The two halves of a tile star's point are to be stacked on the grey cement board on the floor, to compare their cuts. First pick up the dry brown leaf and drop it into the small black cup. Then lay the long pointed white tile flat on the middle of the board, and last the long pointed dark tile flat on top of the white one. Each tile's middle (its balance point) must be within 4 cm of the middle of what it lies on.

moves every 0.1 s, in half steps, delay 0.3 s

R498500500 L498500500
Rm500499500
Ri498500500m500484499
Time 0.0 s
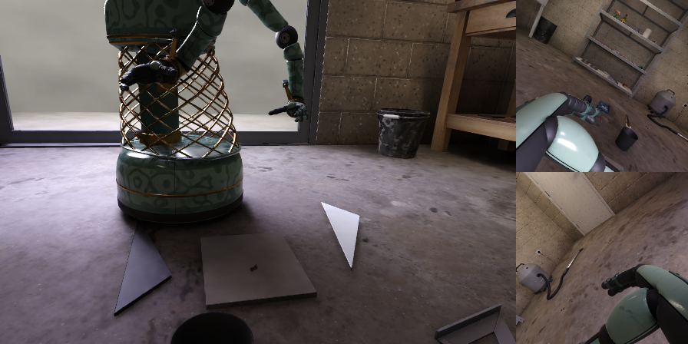C517 R441501419539513409410525465081t513490603i518589604m503590605e473458438 L516524482429519432431501572080t513510603i518411604m503411605e518468526

Ri496500500m500463488 L500498500
Ri496500500m501453468
Ri497500500m502465463
Rm501485473
hold
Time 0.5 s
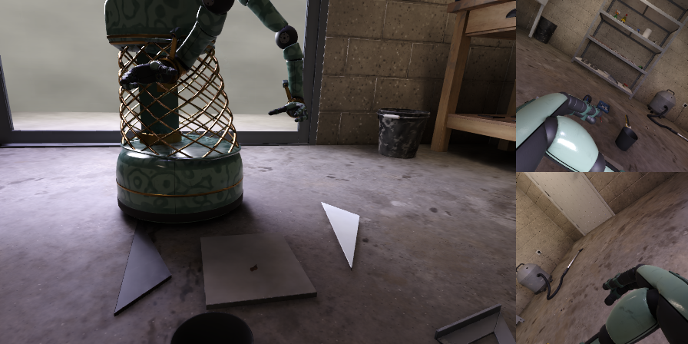C517 R441501419539514409410525465073t513490603i515589604m503561599e473458438 L516524482429519432431501572080t513510603i518411604m503411605e518468526

Rm500499494
Rt500501500
R503496488t500508501i500492501
R510486471t500511498i500489497
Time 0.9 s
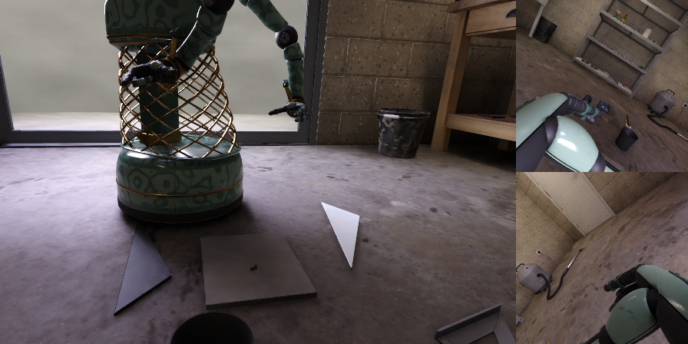C517 R441501419539514409410525465061t513490603i513589604m505537566e473458438 L516524482429519432431501572080t513510603i518411604m503411605e518468526

R520482449500500502500t500513492i500486490
R532484428502500506500t500513487i500488487
R539488417503498508500t500510489i500490490
R543490411505498510500t500511493i500490495
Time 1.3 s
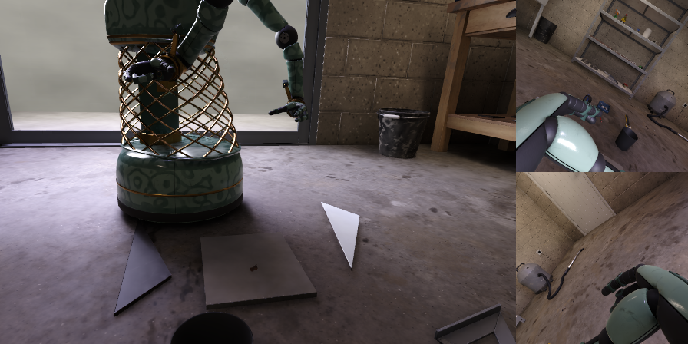C517 R442499415539514409410524465046t513499603i513578603m505536563e474456436 L516524482429519432431501572080t513510603i518411604m503411605e518468526

R544490423509496517500t500507499i500498500
R542492445512494523500t500508498i501493498m500500498
R532494478516492527500t500502499i500497500m500500499
R517496509518490529500t500501499
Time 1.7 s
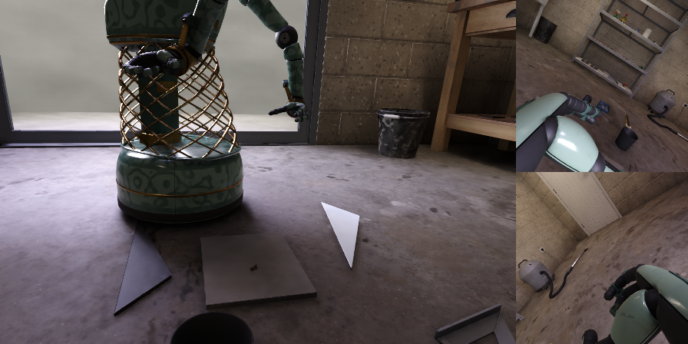C517 R451497397538519410408519465024t513513591i513564591m505536563e475443426 L516524482429519432431501572080t513510603i518411604m503411605e518468526

R510496527516488529500i500500501m500500501
R508498531516486529500t501503499i501494498m501500500
R506498529516484529500t501512497i502486495m500500498
R506498527516484529500t501500500i500501500m500501500
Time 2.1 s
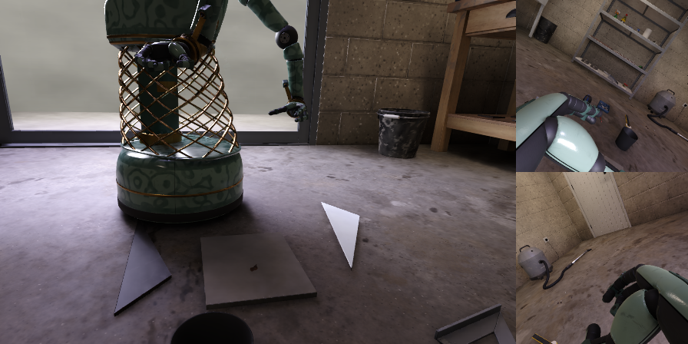C517 R457496394538538416408504461019t513517590i514561591m505536562e476434424 L516524482429519432431501572080t513510603i518411604m503411605e518468526

R508498523514482527500t500497501i499506502m500500501
R510500521514480527500
R511500519512478525500
R511500515512476525500
